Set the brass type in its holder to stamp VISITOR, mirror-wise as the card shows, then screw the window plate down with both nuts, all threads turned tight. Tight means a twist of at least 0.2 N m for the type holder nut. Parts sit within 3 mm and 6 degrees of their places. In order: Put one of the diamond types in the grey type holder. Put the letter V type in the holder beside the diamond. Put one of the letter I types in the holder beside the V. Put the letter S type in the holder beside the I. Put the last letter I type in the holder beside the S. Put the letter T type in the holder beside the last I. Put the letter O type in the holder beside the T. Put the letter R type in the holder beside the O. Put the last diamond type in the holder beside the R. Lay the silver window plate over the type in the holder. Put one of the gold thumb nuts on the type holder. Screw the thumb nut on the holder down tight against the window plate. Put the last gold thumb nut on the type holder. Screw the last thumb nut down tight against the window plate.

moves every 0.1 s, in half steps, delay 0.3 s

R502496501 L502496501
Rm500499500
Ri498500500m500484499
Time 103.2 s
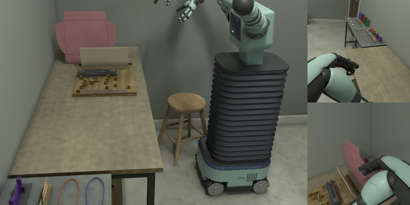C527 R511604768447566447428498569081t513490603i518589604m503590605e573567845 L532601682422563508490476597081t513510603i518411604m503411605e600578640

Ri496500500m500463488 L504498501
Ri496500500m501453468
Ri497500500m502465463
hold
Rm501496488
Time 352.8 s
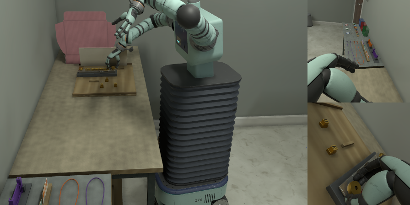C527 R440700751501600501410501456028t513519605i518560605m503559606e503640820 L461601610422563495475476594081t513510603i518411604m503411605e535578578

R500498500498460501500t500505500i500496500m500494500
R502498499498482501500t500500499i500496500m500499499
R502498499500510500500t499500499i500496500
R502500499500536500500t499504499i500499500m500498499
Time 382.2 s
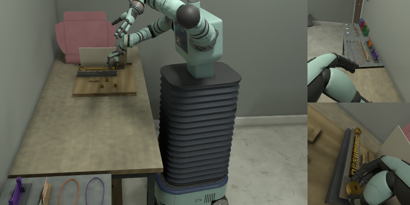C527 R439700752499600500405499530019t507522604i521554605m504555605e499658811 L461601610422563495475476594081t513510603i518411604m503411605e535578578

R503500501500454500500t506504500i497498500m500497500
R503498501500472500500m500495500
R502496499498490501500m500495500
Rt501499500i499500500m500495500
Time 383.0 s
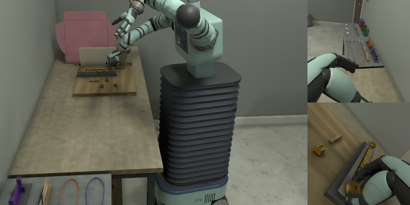C527 R439700752499600500400499491021t512521604i518555605m504555606e502648817 L461601610422563495475476594081t513510603i518411604m503411605e534578578

Rt502521493i500487496m500493498
hold
Rt502523492i499486495m501492497
hold
Rt502524491
R503496501500502500500t502525490i498486494
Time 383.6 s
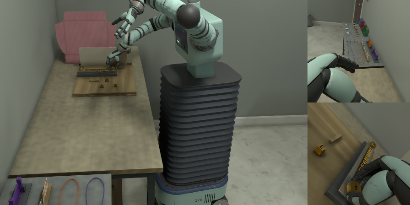C527 R440700751500600500400500492017t512524604i519553605m503554605e502648817 L461601610422563495475476594081t513510603i518411604m503411605e534578578

R503498501500508500500i498485494m500492496
R500498500500516500500t502525490m500491496
R501496502500524500500t503526490
R501496502500528500500t504528488i499483493m501490496
R501496502500522500500
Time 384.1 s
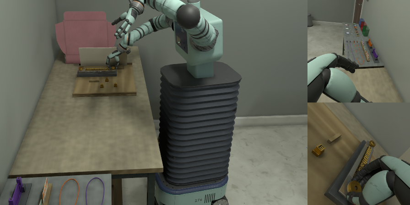C527 R440700751500600500400500496017t512524604i518553605m503554605e502649817 L461601610422563495475476594081t513510603i518411604m503411605e534578578

R501496502500516500500
R501496502501512502500t506525490i497486494m500491496
R501496502501512502500t507527489i496484494m500490496
R501496502500512500500
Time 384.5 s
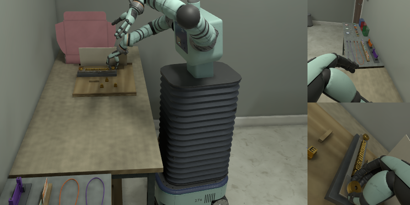C527 R440700751500600500401500513016t510524604i520552605m504554605e501653814 L461601610422563495475476594081t513510603i518411604m503411605e535578578

R501496502500512500500
R502498503500520500500t509527489i498483493
R502498503500528500500
R502498503500528500500
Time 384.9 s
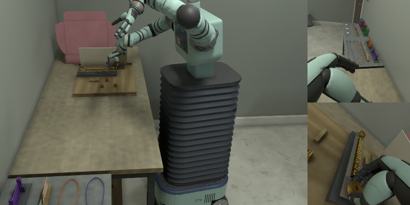C527 R440700751500600500402500522016t508525604i518553605m503554605e500656812 L461601609422563495475476594081t513510603i518411604m503411605e535578578

R502498503500522500500t512527488m501489495
R503496505502512499500
R502498503500500500500
Rt514527488m500488495
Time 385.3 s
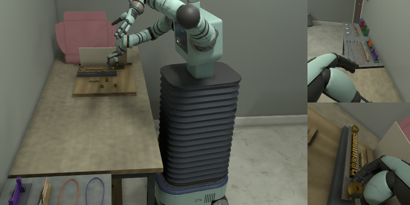C527 R439700751499600500408500539016t506525603i518552605m503555605e499661808 L461601609422563495475476594081t513510603i518411604m503411605e535578578

hold
hold
Rt515528488
Rt514526489i498486494
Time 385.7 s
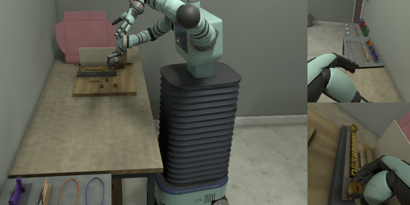C527 R439700751499600499408500540016t507525603i519552605m503555605e498662807 L461601610422563495475476594081t513510603i518411604m503411605e535578578

R502496503t507513496i499493497m501494498
Rt499500500i501500500m501500500
R504494502t499499500i500501500m500501500
Rt499499500i500502500m500502500
R504486502t500499500i499502500m499502500
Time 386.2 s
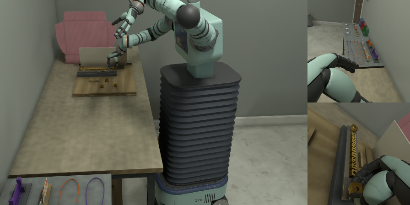C527 R439700751499600499408500540017t508524604i518552605m503555605e498662807 L461601609422563495475476594081t513510603i518411604m503411605e535578578

R504474502498500501500i499500500m500501500
R512452509481494507500t502494500i499505500m500506500
R527428521457486515500t503489500i499512500m500511500
R540414527440480521500t504490500m500509500e622420587
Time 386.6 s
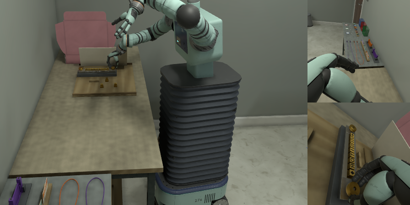C527 R440698751499600499409500540022t507522604i519555605m503558605e498662807 L461601610422563495475476594081t513510603i518411604m503411605e535578578

R546410528431476522500t504494501e659444566
R547410530427474519500m501501500e666470536
R543414532426476518500
R532426529438482515500t501500500
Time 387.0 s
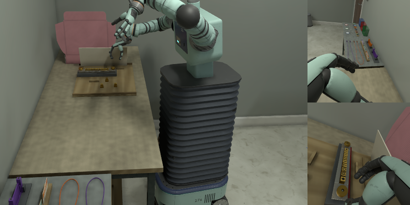C527 R445683754491593464404502530041t510512604i518566605m503567605e513649821 L461601610422563496475476594081t513510603i518411604m503411605e535578578

R519446523455490511500
R510468513474494507500
R505486504488498503500
hold
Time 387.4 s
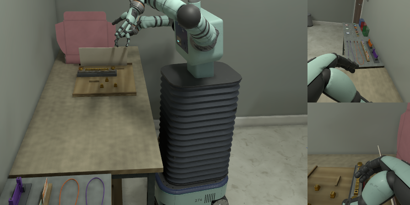C527 R454665759491564424401501513044t512511605i518567605m504568605e544642826 L461601610422563495475476594081t513510603i518411604m503411605e534578578

R503498501
hold
hold
hold
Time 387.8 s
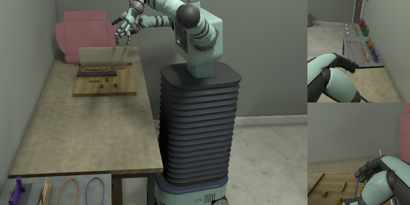C527 R454663760491557418401500511044t512511605i518567605m504568605e548643825 L461601610422563495475476594081t513510603i518411604m503411605e534578578

hold
hold
hold
hold
